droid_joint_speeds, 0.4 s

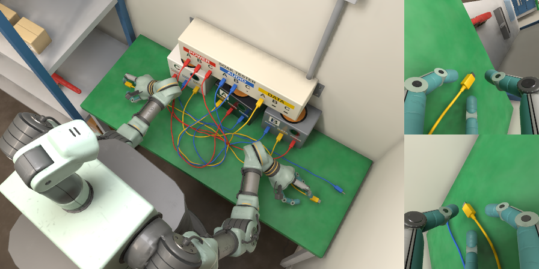R joints 25 12 -37 67 15 -125 -29, 497 -355 37, 13 -82 -56, -9 55 -83, 44, tips 0 -30 147, 26 15 146, -26 15 146. L joints 19 -4 6 70 -23 -113 -49, 438 406 43, -13 81 -57, -9 57 82, 45, tips 0 30 146, 26 -15 146, -26 -15 146. Torso joints 486. Base. Camera 60 -323 1372, 27 26 -93, 63 -77 -3

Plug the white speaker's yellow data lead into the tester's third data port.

[0.13, 0.02, -0.13, -0.34, -0.03, 0.31, -0.02, 0.77, 0.000, 0.017, 0.000, -0.015, -0.007, 0.000, 0.014, -0.008, 0.000, 0.00, 0.00, 0.00, 0.00, 0.00, 0.00, 0.00, 0.69, 0.000, 0.000, 0.000, 0.000, 0.000, 0.000, 0.000, 0.000, 0.000, 0.000, 0.000, 0.000, 0.000]
